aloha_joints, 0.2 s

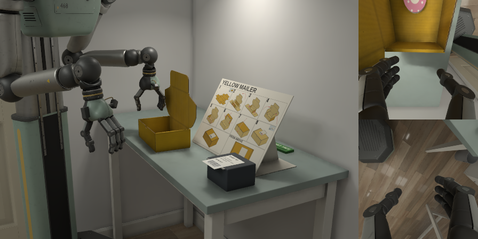R joints -8 2 -2 117 6 -98 -8, 443 -237 145, 18 0 -98, 98 8 18, 72, tips 0 -46 145, 23 43 147, 0 44 147, -23 44 147. L joints -35 -8 19 134 -3 -100 33, 221 330 126, -6 7 -100, -65 -76 -1, 81, tips 0 50 145, 23 -48 147, 0 -49 147, -23 -49 147. Torso joints 923. Base. Camera 1185 -1052 526, -49 83 -27, 86 50 0
[-0.619, -0.135, 0.323, 2.336, -0.050, -1.744, 0.570, 0.64, 0.000, 0.050, 0.145, 0.023, -0.048, 0.147, 0.000, -0.049, 0.147, -0.023, -0.049, 0.147, -0.148, 0.031, -0.039, 2.042, 0.111, -1.713, -0.147, 0.57, 0.000, -0.046, 0.145, 0.023, 0.043, 0.147, 0.000, 0.044, 0.147, -0.023, 0.044, 0.147, 0.923, 0.000, 0.000, 0.000]

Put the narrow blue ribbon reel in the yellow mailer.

[-0.698, -0.057, 0.348, 2.313, -0.089, -1.714, 0.551, 0.65, 0.000, 0.051, 0.145, 0.023, -0.048, 0.147, 0.000, -0.049, 0.147, -0.023, -0.049, 0.147, -0.148, 0.031, -0.040, 2.043, 0.111, -1.713, -0.147, 0.56, 0.000, -0.045, 0.145, 0.023, 0.044, 0.147, 0.000, 0.044, 0.147, -0.023, 0.044, 0.146, 0.923, 0.000, 0.000, 0.000]
